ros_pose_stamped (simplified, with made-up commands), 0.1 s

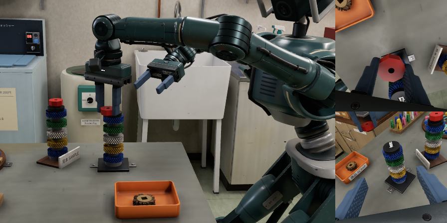R 468 -50 216, 63 65 -42, 72 -70 0, 77. L 590 156 205, 0 -3 -100, 82 -57 2, 36. Base. Camera 591 1238 520, -14 -95 -28, -99 13 4
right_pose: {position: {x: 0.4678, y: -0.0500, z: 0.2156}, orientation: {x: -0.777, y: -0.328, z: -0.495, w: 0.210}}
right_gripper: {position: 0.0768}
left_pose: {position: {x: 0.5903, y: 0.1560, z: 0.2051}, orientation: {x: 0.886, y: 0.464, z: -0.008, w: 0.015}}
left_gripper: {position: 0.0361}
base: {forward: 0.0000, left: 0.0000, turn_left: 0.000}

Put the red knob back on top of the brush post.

right_pose: {position: {x: 0.4667, y: -0.0515, z: 0.2179}, orientation: {x: -0.777, y: -0.328, z: -0.494, w: 0.211}}
left_pose: {position: {x: 0.5864, y: 0.1234, z: 0.2152}, orientation: {x: 0.772, y: 0.635, z: -0.009, w: 0.011}}
left_gripper: {position: 0.0008}
base: {forward: -0.0001, left: -0.0001, turn_left: 0.000}
